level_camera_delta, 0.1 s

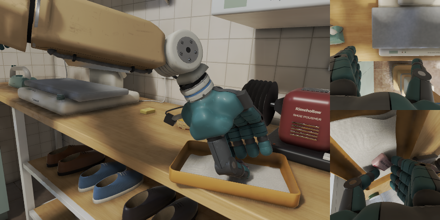R 175 213 450, 59 80 13, 39 -42 82, 31, tips 0 -29 180, 43 28 183, 14 28 183, -14 28 183, -43 28 183. L -751 -20 1134, 26 91 31, 76 0 -65, 156, tips 0 97 180, 43 -93 183, 14 -93 183, -14 -93 183, -43 -93 183. Camera 1115, 1 24 97, 100 -3 0

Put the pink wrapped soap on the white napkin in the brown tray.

R499501500501500500504t500496502i500500500m500500500r500500500l500500500 L500500500
